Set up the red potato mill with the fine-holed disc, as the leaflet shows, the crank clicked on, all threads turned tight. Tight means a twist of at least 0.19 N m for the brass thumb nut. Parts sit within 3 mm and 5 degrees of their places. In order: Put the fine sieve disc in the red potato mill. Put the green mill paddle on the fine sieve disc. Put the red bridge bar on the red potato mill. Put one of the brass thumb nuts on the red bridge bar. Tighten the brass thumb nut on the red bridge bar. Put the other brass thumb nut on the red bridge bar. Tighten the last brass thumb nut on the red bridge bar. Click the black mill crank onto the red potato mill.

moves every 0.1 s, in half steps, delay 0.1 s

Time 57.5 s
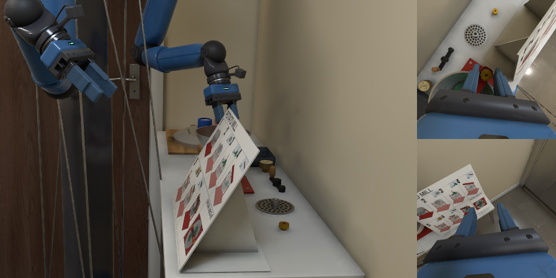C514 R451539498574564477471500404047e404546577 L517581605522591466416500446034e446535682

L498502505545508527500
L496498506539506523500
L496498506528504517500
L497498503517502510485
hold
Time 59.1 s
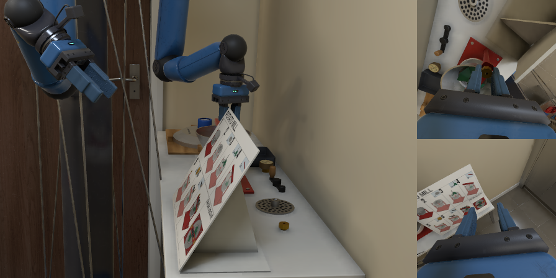C514 R451539497574564477471500404047e404546577 L516581606499600500413499451025e466544664

hold
L503500503500546500500
L503500503499592498500
L503500503499608498500
L503500503501610497500
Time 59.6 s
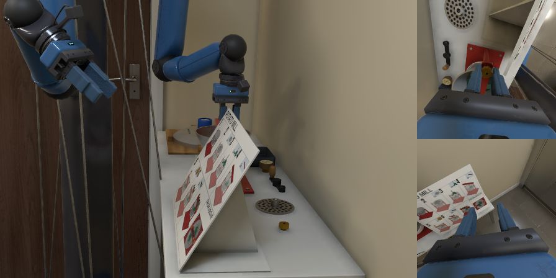C514 R451539497574564477471500404047e404546577 L516581606500600499400500493025e466544664

L505500502502612499500
L504500500500612500500
L504500500499610498504
L504500500499610498500
L504500500500612500500
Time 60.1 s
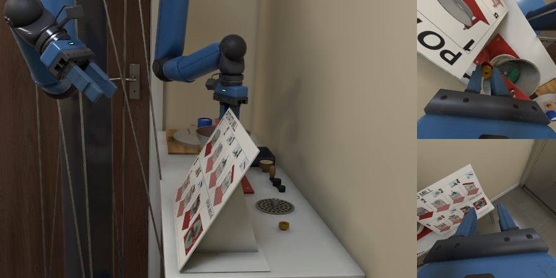C514 R451539498574564477471500404047e404546577 L516581606500600500444500583024e466544664

L503500501500612500500
L503500501497610499500
L503500501500610500500
L503500501500612500500
L503500501500612500500
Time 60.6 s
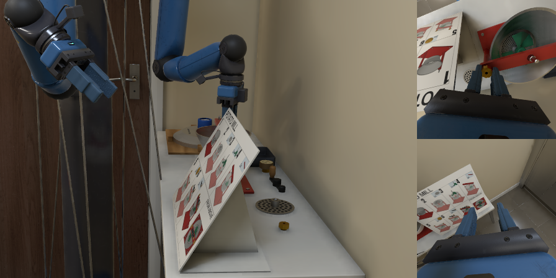C514 R451539498574564477471500404047e404546577 L516581606500600500543500590024e466544664

L503500501499610498500
L503500501499610498500
L503500501500612500500
L503500503500612500500
L503500503500610500500
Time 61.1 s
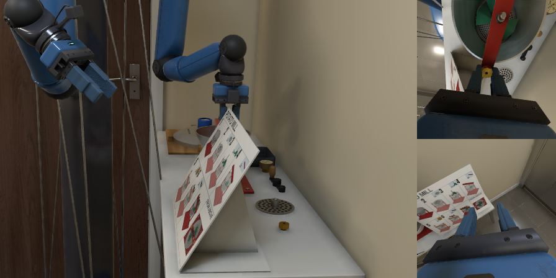C514 R451539498574564477471500404047e404546577 L516581606500600500600500507024e466544664

L505500502500610500500
L505500502500610500500
L505500502500612500500
L505500502499612498500
L505500502499610498500
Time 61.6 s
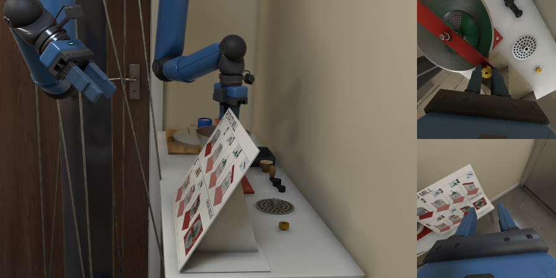C514 R451539497574564477471500404047e404546577 L516581606500600500556500417024e466544664

L505500502500610500500
L504500500499610498500
L504500500499612498500
L504500500500604500510
L504500500499564498509
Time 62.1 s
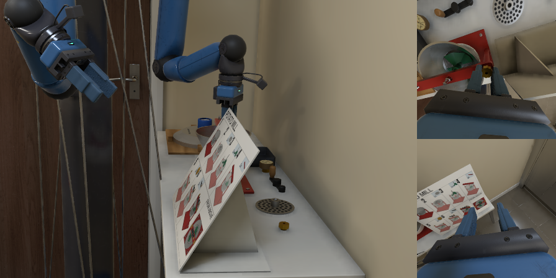C514 R451539498574564477471500404047e404546577 L515582606500600500457500410024e466544664

L504500500497522499500
hold
hold
hold
L500500500500492500500
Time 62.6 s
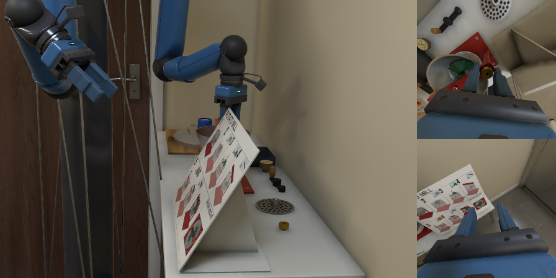C514 R452539498573564477471500404047e404546577 L516582606500600500441500419033e466544664

L500500500500454500500
L497502499500412500500
L497502499500392500500
L500500500500388500500
L502498499500388500500
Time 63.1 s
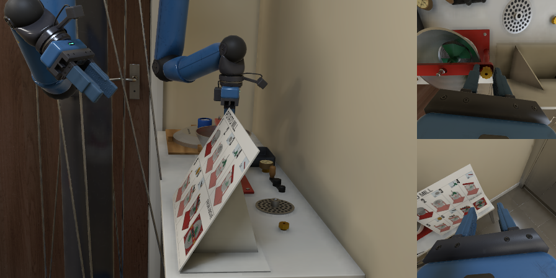C514 R451539498574564477471500404047e404546577 L516582606500600500504500400033e466544665

L500500500500390500500
L500500500500390500500
L500500500501388502500
L500498500501388502500
L500498500500388500500
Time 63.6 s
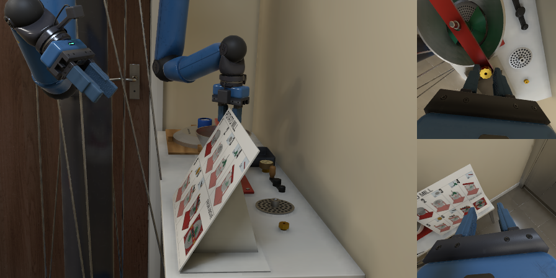C514 R451539498574564477471500404047e404546577 L516582606500600500589500455033e466544665

L500500500500390500500
L500500500500388500500
L500500500500388500500
L500500500500390500500
L498500501500390500500
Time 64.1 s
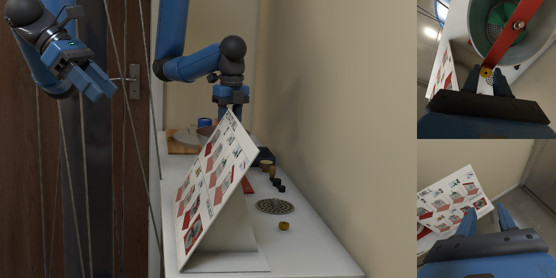C514 R451539498573564477471500404047e404546577 L516582606500600500583500556033e466544665

L500498500500388500500
L500498500500388500500
L501500502500388500500
L501500502500388500500
L500500500500390500500
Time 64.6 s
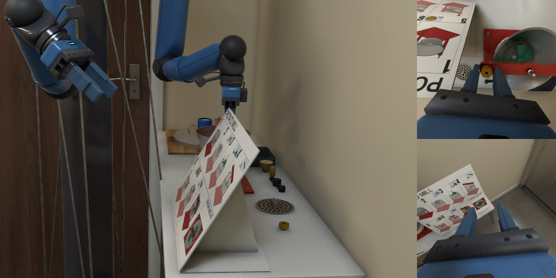C514 R451539498573564477471500404047e404546577 L516582606500600500491500600033e466544665

L500500500498390501500
L500500500498388501500
L500498500500388500500
L500498500500398500487
L500500500500436500500
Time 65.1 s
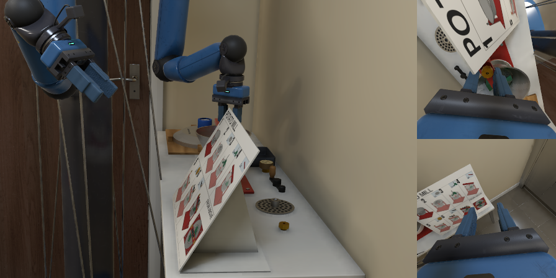C514 R451539498574564477471500404047e404546577 L516582606500600500409500542033e466544664

hold
L500500500500496500500
L502498499
hold
L502498499500510500492
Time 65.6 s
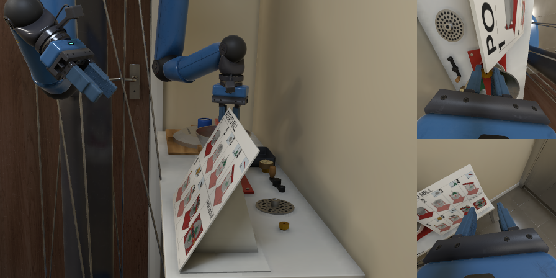C514 R451539498574564477471500404047e404546577 L516582606500600500403500524025e466544665

L502498499500548500500
L502498499499590498500
L502498499499610498500
L502498499500614500500
L502498499500612500500
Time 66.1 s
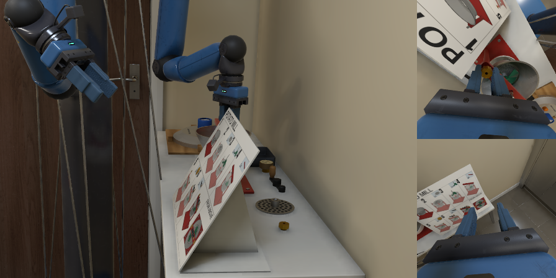C514 R451539498574564477471500404047e404546577 L516582606500600500439500580025e466544665

L502498499500612500500
L502498499500612500500
L502498499500612500500
L502498499500612500500
L502498499500612500500
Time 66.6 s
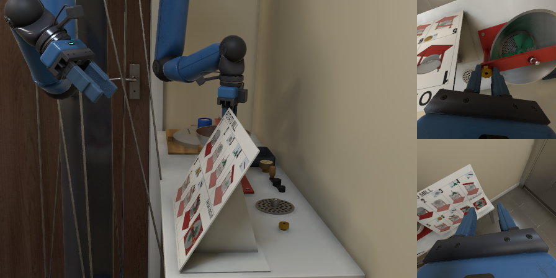C514 R451539498574564477471500404047e404546577 L516582606500600500541500591025e466544665

L503498501500612500500
L503498501500612500500
L503498501500612500500
L503498501500612500500
L503498501500612500500
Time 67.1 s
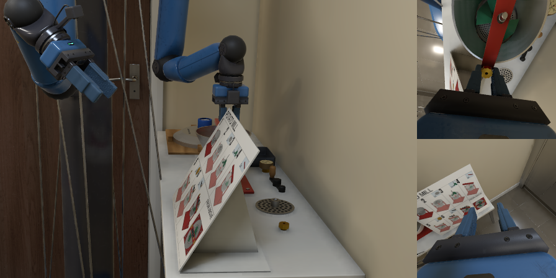C514 R451539497574564477471500404047e404546577 L516582606500600500600500508025e466544665

L503498501500612500500
L503498501500612500500
L503498501500612500500
L504498500500612500500
L504498500500612500500
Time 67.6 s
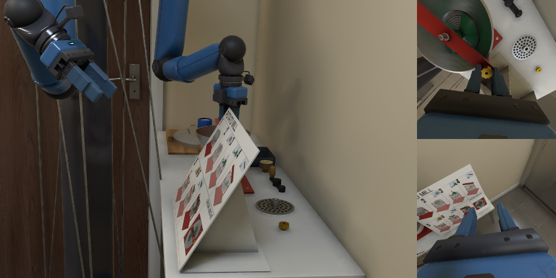C514 R451539498574564477471500404047e404546577 L516582606500600500555500416025e466544665

L504498500500612500500
L504498500500604500500
L504498500500566500500
hold
hold
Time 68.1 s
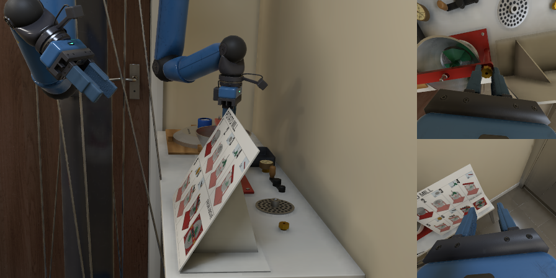C514 R451539498574564477471500404047e404546577 L515582606499600500476500403025e466544664

L504498500499500498500
hold
hold
L502500499500500500500
hold
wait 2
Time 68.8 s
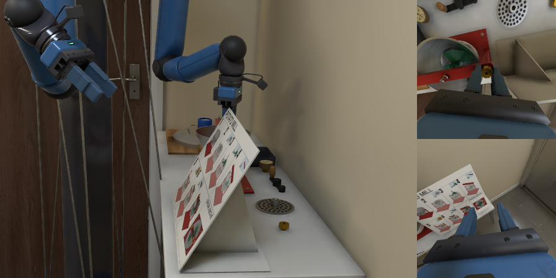C514 R451539498574564477471500404047e404546577 L515582606499600500475500403025e466544664

L500500500500500500500
hold
hold
hold
L500500500500500500510
L500500500500500500507
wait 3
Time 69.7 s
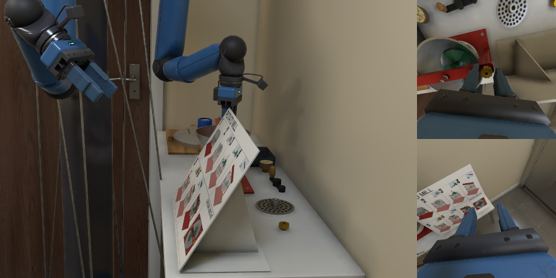C514 R451539498573564477471500404047e404546577 L516582606499600500474500403034e466544665

L502500499499472498500
L502498499499430498500
L503498501500406500500
L503498501500396500500
L500500500500392500500
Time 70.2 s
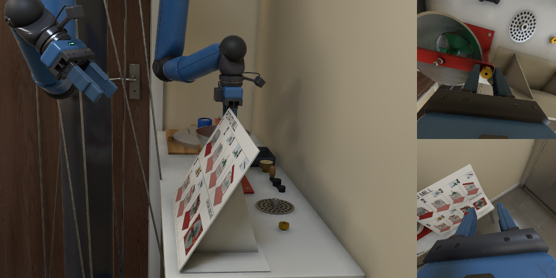C514 R451539498574564477471500404047e404546577 L516582606500600500528500404032e466544665

L500500500500390500500
L500500500500388500500
L500498500500388500500
L500498500500388500500
L500500500500390500500
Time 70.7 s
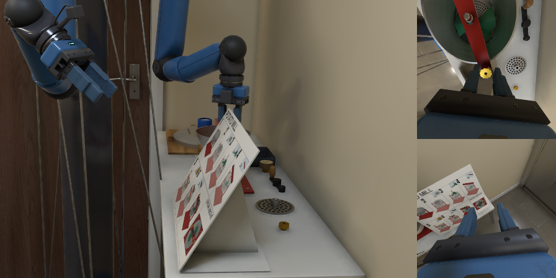C514 R451539498573564477471500404047e404546577 L516582606500600500597500477032e466544665

L500500500500388500500
L500500500500388500500
L500500500500390500500
L500500500500390500500
L500498500500388500500
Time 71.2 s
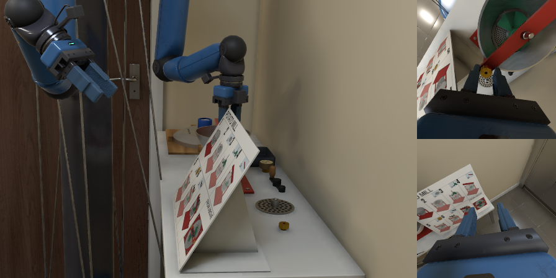C514 R451539498573564477471500404047e404546577 L516582606500600500567500574032e466544665

L498498501500388500500
L498500501498390501500
L500500500498388501500
L500498500500388500500
L500498500500390500500
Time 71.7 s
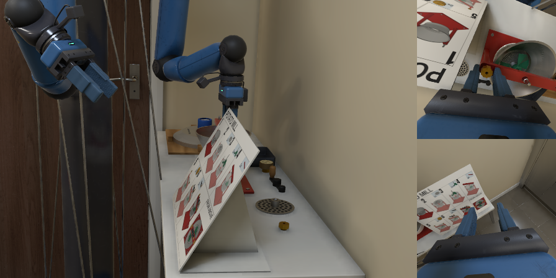C514 R451539498574564477471500404047e404546577 L516582606500600500468500595032e466544665

L500500500500390500500
L500500500500388500500
L500500500500388500500
L500500500500390500500
L500500500500406500487
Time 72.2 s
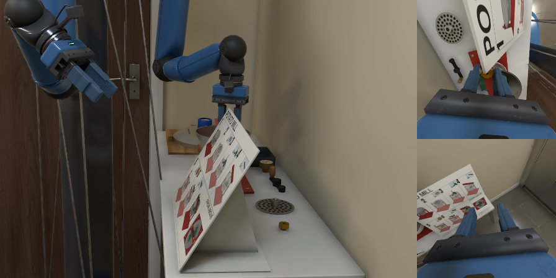C514 R451539498573564477471500404047e404546577 L516582606500600500402500518032e466544665

L500500500500450500500
L500498500500486500500
hold
hold
L503500501
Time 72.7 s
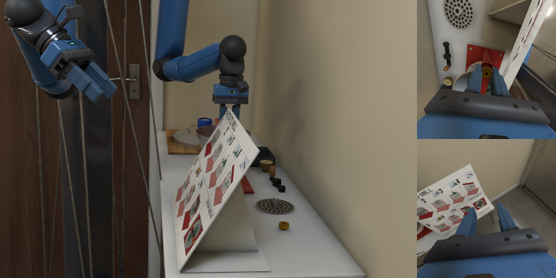C514 R451539498574564477471500404047e404546577 L516582606500600500401500485024e466544664

L503500501500518500500
L503500501500562500494
L503500501500598500500
L503500501500610500500
L503500501500614500500
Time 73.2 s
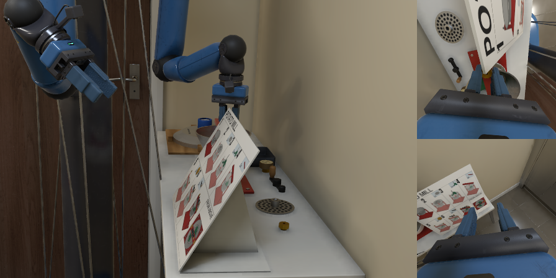C514 R451539498574564477471500404047e404546577 L516582606500600500407500536024e466544664

L503500501500614500500
L503500501500614500500
L504500500500614500500
L504500500500614500500
L504500500500614500500
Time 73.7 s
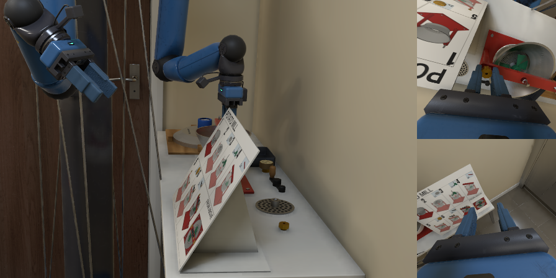C514 R451539498574564477471500404047e404546577 L515582606500600500487500599024e466544665

L504500500500614500500
L504500500500614500500
L504500499500614500500
L504500499498614501500
L504500499498614501500
